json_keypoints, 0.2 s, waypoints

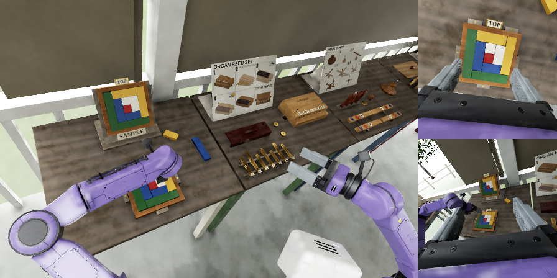R 413 -153 470, 63 73 -26, 69 -68 -24, 94. L 490 244 174, 31 15 -94, 44 -90 1, 94. Base. Camera 47 239 1003, 59 -19 -78, -2 -97 22
{"right": {"points": [337.0, -240.2, 500.8, 373.5, -113.6, 483.6, 452.0, -191.4, 455.7]}, "left": {"points": [453.3, 226.2, 287.0, 515.3, 192.5, 174.5, 465.4, 294.8, 173.9]}, "base": [0.0, 0.0, 0.000]}

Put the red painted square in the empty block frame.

{"right": {"points": [337.3, -240.1, 500.8, 373.8, -113.6, 483.5, 452.3, -191.4, 455.7]}, "left": {"points": [451.0, 226.0, 293.7, 512.5, 192.6, 180.9, 462.4, 294.7, 180.7]}}
